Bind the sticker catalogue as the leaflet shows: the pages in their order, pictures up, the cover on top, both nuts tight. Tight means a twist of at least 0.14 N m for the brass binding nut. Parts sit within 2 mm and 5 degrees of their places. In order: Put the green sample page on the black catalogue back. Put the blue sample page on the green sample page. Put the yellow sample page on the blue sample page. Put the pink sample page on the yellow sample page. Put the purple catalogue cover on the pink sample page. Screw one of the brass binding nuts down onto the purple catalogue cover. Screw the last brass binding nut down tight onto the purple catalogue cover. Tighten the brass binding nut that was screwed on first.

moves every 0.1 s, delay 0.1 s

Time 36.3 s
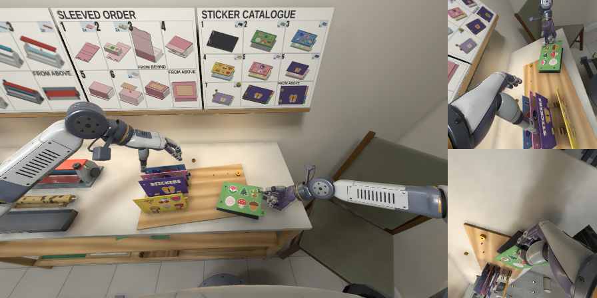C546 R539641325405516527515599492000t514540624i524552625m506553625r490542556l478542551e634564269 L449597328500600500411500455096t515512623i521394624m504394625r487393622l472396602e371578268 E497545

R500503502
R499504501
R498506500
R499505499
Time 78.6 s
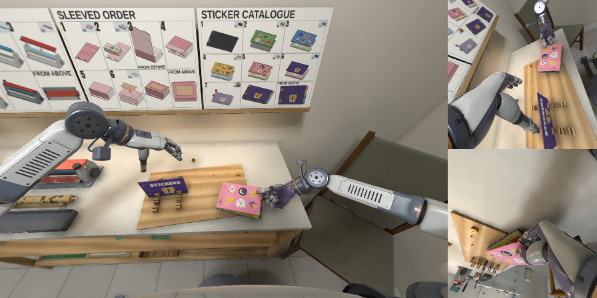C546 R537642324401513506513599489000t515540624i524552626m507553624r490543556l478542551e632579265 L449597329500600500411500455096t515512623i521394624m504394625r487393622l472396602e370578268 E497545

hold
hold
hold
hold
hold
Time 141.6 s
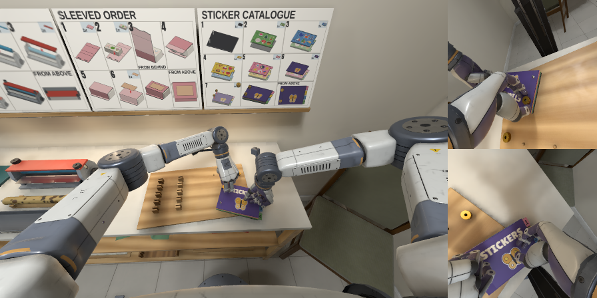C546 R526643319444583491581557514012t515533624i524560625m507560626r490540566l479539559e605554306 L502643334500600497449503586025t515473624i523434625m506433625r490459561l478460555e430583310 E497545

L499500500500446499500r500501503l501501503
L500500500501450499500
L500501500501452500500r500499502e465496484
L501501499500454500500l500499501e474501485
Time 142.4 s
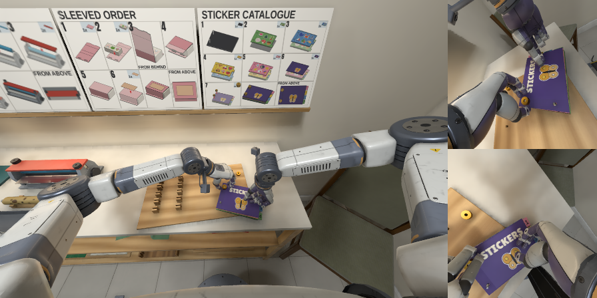C546 R526643319444582491581557514012t515533624i524561625m506560625r490540566l479539559e605554306 L501643334503600501408503462026t515473624i523433625m506432625r490460565l479461559e402595293 E497545

Ri501505501 L501500502501447501500
L501501502502450501500
L501502501502461501500
L500504501501477501500
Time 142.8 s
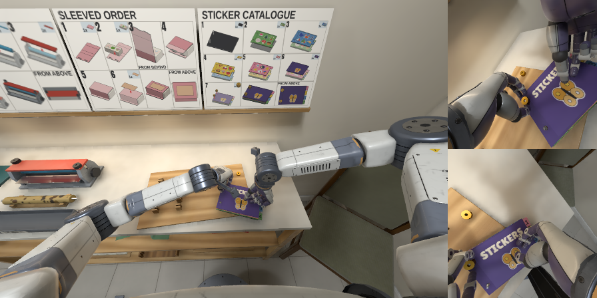C546 R526643319444583491581557514013t515533624i524561625m506561625r490540566l479539559e605554306 L502643334502600503457503410026t515473624i523433625m506432625r490460566l479461559e412611285 E497545

L500503501500489501500
L500502501
hold
hold
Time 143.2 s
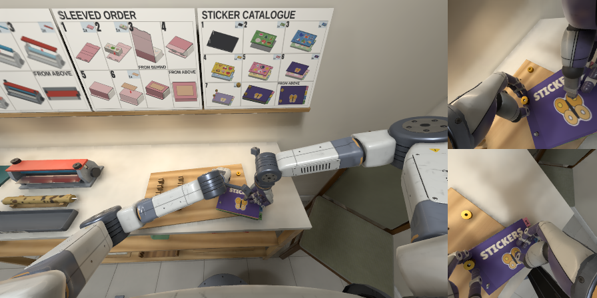C546 R526643319444583491581556514013t515533624i524561625m506561625r490540566l479539559e605554306 L502643334501600504477504403026t515473624i523433625m506432625r490460566l479461559e418615284 E497545

L500501501500499500500t500498500i500502500m501503500
Ri501505502 L500502501500497500500t500496500i500503500m501505500
Lm500505500
Rm501510502 L501501501500500500500i500503500m500505500
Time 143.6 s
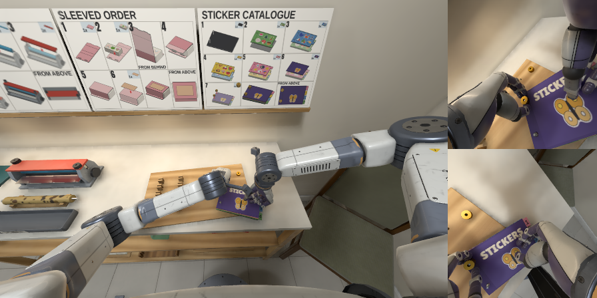C546 R526643319444583491581556514013t515533624i524561625m506561625r490540566l479539559e605554306 L502644334500600504480504402020t515471624i523435625m507436625r490460566l479461559e418615284 E497545

L500500501500502500500t500497501i500503501m500502500
L500500501500504500500i500503501m500499500
Rm501510503 L500501501500510500500t500496500i500504500m500499499
L500501501499517500500t500495498i500502499m500504498
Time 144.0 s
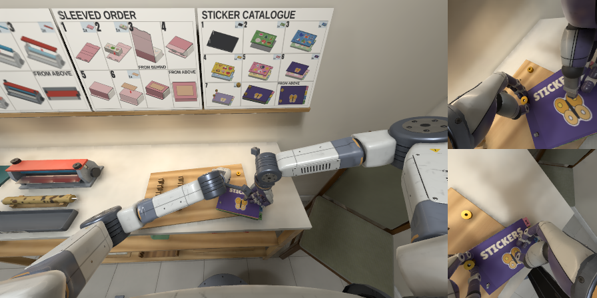C546 R526643319444582491581557514013t515533624i524560626m506561625r490540566l479539559e605554306 L502644334501600504475504403016t515469625i523438626m506437626r490460566l479461559e418615284 E497545

L499501502499532500500t501488496i499505498m499509498r500499498l500500498
L499501502499547500500t501481493i499508497m499512496r500500497l501500497
Ri501506501 L498501502500551500500t501480492i499509497
L498501502500550499500r500500497l501499497
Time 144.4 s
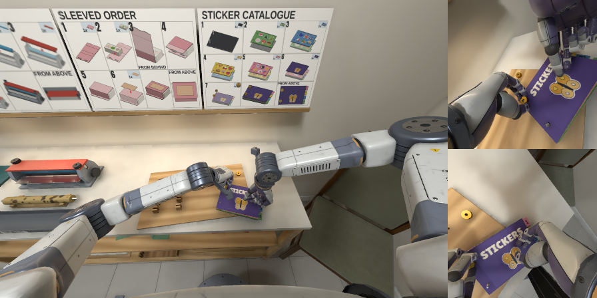C546 R526643319444582491581557514013t515533624i524560626m506561625r490540566l479539559e605555306 L502644334501600503430503429011t517466624i523441625m506439625r490460564l479461557e408608286 E497545

L499500503499548499500t499482493r500500497
Ri500506501m500509503 L499500504499547499500t497484494i498507497l500500498e501470523
L500500504499547499500r500500497l500500498
L500500504499549499500t496485494i498506497l500500498
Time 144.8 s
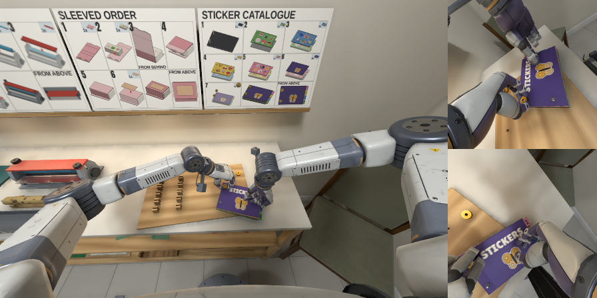C546 R526643319444583491581557514013t515533624i524561625m506561625r490540566l479539559e605554306 L501644334503600501401503490010t519465623i524441625m505439625r490460561l479460555e404595294 E497545

L501500503499550499500t496486495i499506498m500509496r500499497l500499498
Ri501505501m501508503 L501500503499553500500t495486495l500499498
L502500503500555500500t495485494
L502500503499556500500r500499499e555481525
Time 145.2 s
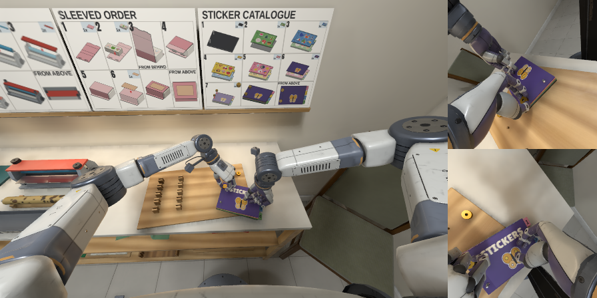C546 R526643319444583491581556514013t515533624i523561625m506561625r490540566l479539559e605554306 L501644334502600498419503559010t518465623i524441624m505439625r490459558l478459552e417591303 E497545

L503500502499557500500
L503499502499556500500
Ri501505501 L503499501499555501500t496483494m500510496r499499499l500499499e555481509
L503499500500546501500e544477509
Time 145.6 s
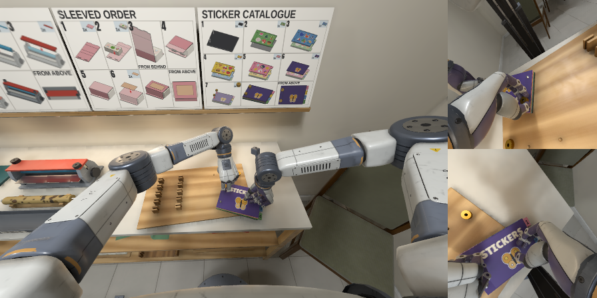C546 R526642319444583491581556514013t515533624i524561625m506561626r490540566l479539559e605554306 L501644335501600496487504599010t517466623i524442624m505439625r490459557l478459552e439584311 E497545

L503499500500536501500
L503500500499520500500
Rm500509503 Lt495484494r500499500
L502500499
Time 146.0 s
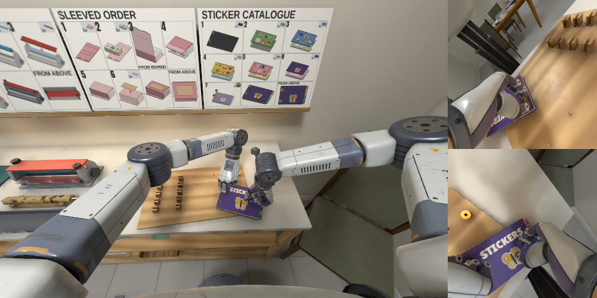C546 R526643319444583491581556514013t515533624i524561625m506560625r490540566l479539559e605554306 L501644335499600496528504596010t517465623i524442624m505439625r490458556l478458551e452578313 E497545

Ri501504502 L502500499500501501500t494485494
hold
Lt495487495i499504498m500509496
L502500499500499500500t498493498i499502499m500505498
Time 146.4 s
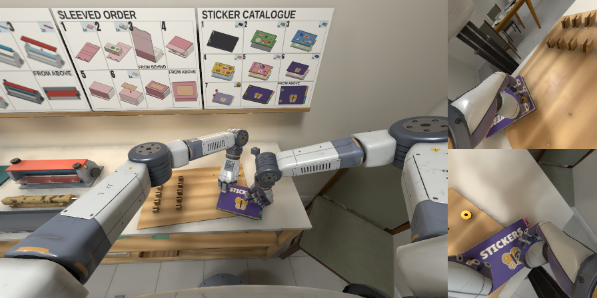C546 R526643319444583491581556514013t515533624i524560626m506561626r490540566l479539559e605554306 L501644335498600496529504596010t516466623i524442624m505439625r490457556l478458551e452578313 E497545

L502500499500498500500t501500500i500499500m500499500
L502500500500497500500t501502500i500498500m500498500
L502500500500496500500t500504500i500496500m500496500
Ri501506501 L501499500500492500500i500496500m500496500
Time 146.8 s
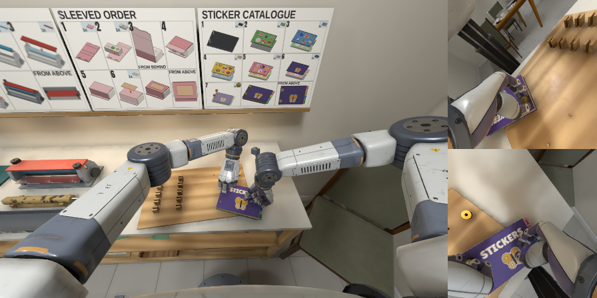C546 R526643319444583491581556514013t515533624i524560626m506561626r490540566l479539559e605554306 L502644335498600496526504597015t518468624i524439625m505437625r490457556l478458551e452578313 E497545

Rm501509502 L501498501499487500500t499503500
L500498501500474500500i500498500m500498500r500501501l500501501e478503500
L499499501500457500500t499502500i500498500r500502504
L498500501500447499500i500498501m501499500r500501503l501502505e446510494
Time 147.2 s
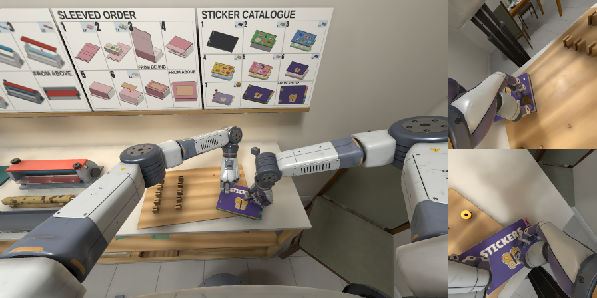C546 R526643319444582491581557514012t515533624i524560625m506560625r490540566l479539559e605554306 L502643335499600497497503600022t517471624i524436624m505434625r490458557l478458551e447579313 E497545

L498501501500445499500t499502501i500498501r500501507l501501503
L498500500500444500500l501501506
L499500499500443500500i500499500e441509480
L500500500500445499500t499500500r500500502l500501504
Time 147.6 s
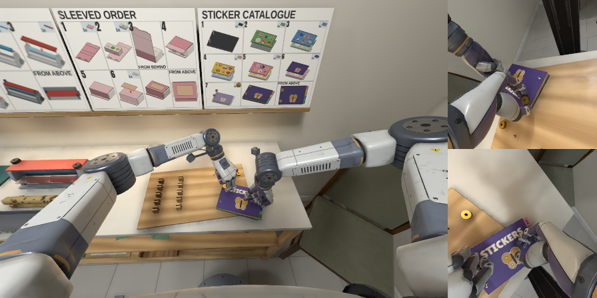C546 R526643319444582491581557514013t515533624i524561625m506561625r490540566l479539559e605554306 L501643335501600497426503567025t516474625i524434625m506433625r490459564l479460557e424584309 E497545

L500501500501449499500r500500502
L500501500501453499500e465495485
L500501499500456499500e473498486
L501500499500458499500e482516481
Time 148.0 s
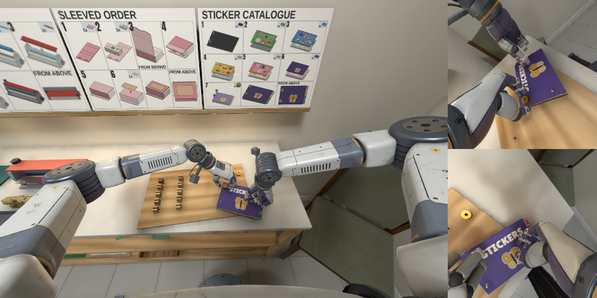C546 R526643319444582491581557514013t515533624i524561625m506561625r490540566l479539559e605554306 L501643335502600500400502501026t515473625i524433625m506433625r490459566l478461559e406584302 E497545

Rm500509503 L502500498501457499500e494539474
L502500499501455500500e506554469
L501500501501452500500e517552472
L501501502500448500500
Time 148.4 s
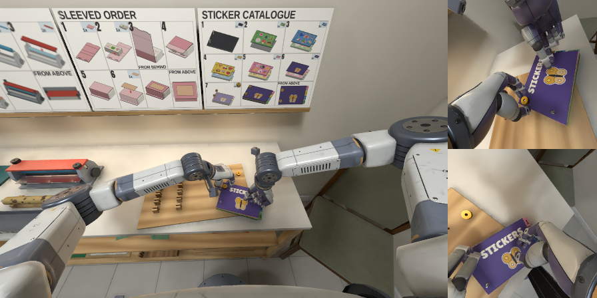C546 R526643319444582491581557514013t515533624i524561625m506561625r490540566l479539559e605554306 L502643334503600502414503449026t515474625i524433625m506433625r490459566l478461559e402597292 E497545

L501501502501448501500
L501502501501460501500
L501503501500474501500
L500504501500487501500
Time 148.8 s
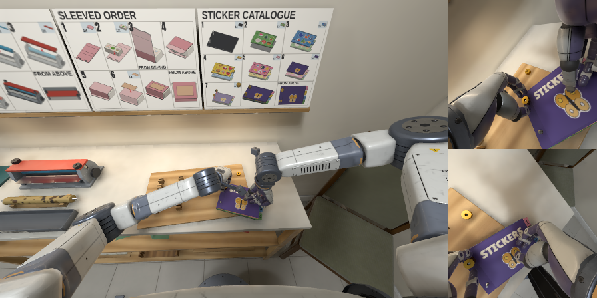C546 R526643319444582491581557514013t515533624i524561625m506561626r490540566l479539559e605554306 L502643334502600504469504405026t515473625i524433625m506433625r490459566l478461559e414612285 E497545

hold
hold
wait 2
Ri500505501m501509502 Lt500498500i500501500m500501500
L501501501500498500500t500494500i500505500m500505500
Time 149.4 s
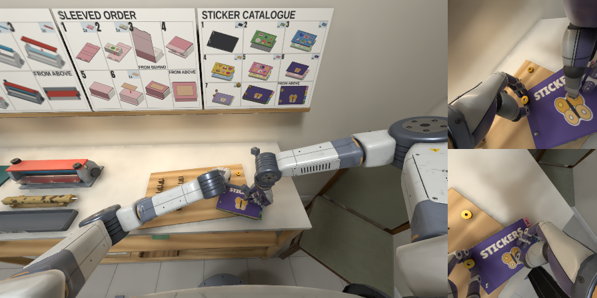C546 R526643319444582491581557514013t515533624i524561625m506561626r490540566l479539559e605554306 L502644334501600504476504403026t515473625i524433625m506433625r490459566l478461559e417614285 E497545

L502501500500496500500
Lt500495500i500505500m500505500
Lt500497499i500502499m500501499
Ri501505502 L500501501499502500500t501488496i499505498m500506497r500500498l501500499
